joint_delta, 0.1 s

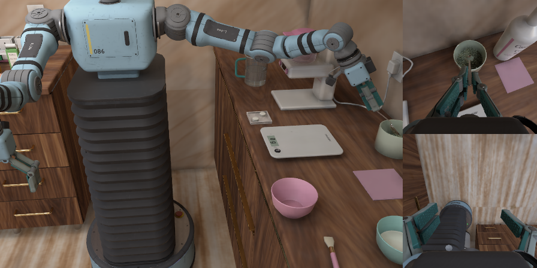R joints 70 0 46 0 -115 0, 552 -212 83, 0 0 -100, 0 -100 0, 120. L joints 44 68 54 28 -84 31, 348 762 146, 19 55 -82, 95 -32 0, 8. Torso joints 346. Camera 1243 185 640, -84 7 -53, 9 100 -1

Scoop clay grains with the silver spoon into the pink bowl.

R499501502501498500500 L574458398436534449492
